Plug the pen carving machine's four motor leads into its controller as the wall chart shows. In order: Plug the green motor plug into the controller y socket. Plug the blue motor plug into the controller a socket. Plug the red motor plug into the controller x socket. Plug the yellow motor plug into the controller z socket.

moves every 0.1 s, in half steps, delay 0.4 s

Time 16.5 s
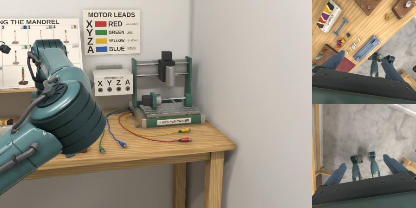C516 R442582437500600499571500429110e468539368 L362573524499600500571500429110e301532484

hold
R500496500 L500496500
R500488500e500488500 L500488500e500488500
R500476500e500476500 L500476500e500476500
R500466500e500464500 L500466500e500464500
R500458500e500460500 L500458500e500458500
R500448500e498454501 L500448500e502454499
R500450500e498454501 L500448500e502454499
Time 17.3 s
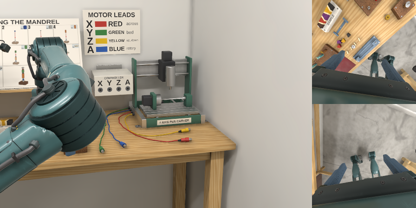C516 R442580437500600499571500429110e468538368 L362571524499600500571500429110e301531484

R500452500e498454501 L500452500e502456499
R500456500e500458500 L500456500e500458500
R500460500e500460500 L500460500e500458500
R500460500e500460500 L500462500e500458500
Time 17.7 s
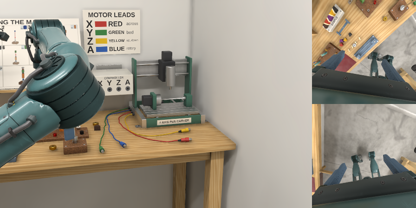C516 R442570437500600500571500429110e468529368 L362561524499600500571500429110e301522484

R500460500e500458500 L500460500e500458500
R500460500e500458500 L500460500e498458501
R500458500e500456500 L500456500e500458500
R500456500e500458500 L500456500e500458500
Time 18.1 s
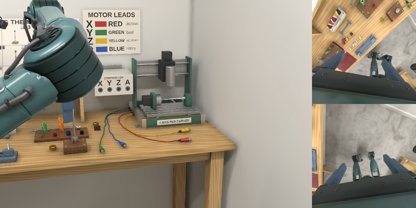C516 R442561437500600499571500429110e468520368 L362552524499600500571500429110e301513484

R500458500e500458500 L500458500e500458500
R500462500e500458500 L500462500e500458500
R500462500e500460500 L500462500e500460500
R500458500e500460500 L500460500e500460500
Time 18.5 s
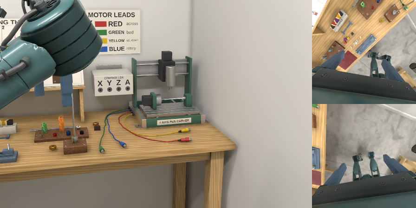C516 R442552437500600499571500429110e468511368 L362543524499600500571500429110e301504484

R500458500e500460500 L500458500e500460500
R500462500e500460500 L500460500e500460500
R500470500e503464500 L500468500e498464501
R500480500e503472500 L500480500e497472503
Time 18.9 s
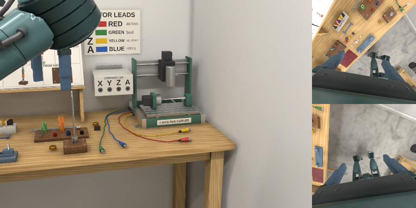C516 R442543437500600499571500429110e468502368 L362534524499600500571500429110e301495484

Le497486503
R500498500
hold
hold
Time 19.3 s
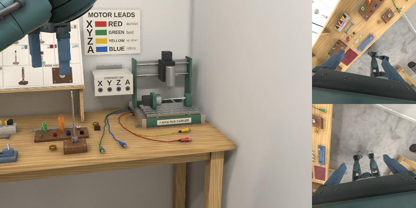C516 R442536437500600499571500429110e468494368 L362527524499600500571500429110e301486484

hold
hold
B503498505
B507495513
B513491523
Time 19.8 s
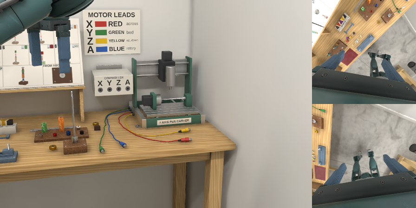C516 R442535437500600499571500429110e468492368 L362526524499600500571500429110e300485484

B519488532
B524484541
B529482549
B533479556
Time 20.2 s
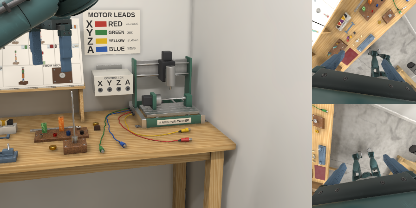C516 R442535439500600500572500431110e470492370 L361526524499600500572500431110e300485484

B537477563
B540475569
B544474574
B546473578
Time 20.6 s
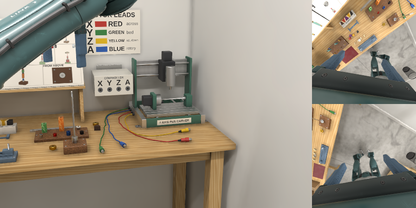C516 R447535453500600499581500441110e481492386 L354526527499600500581500441110e300485479

B548472580
B548471582
B549471582
B548471582
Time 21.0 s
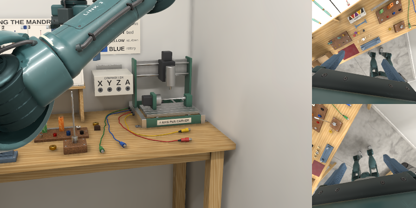C516 R449535476500600499591500459110e496492416 L343526529499600500591500459110e300485471

B547472580
B545473577
B543474573
B540476568
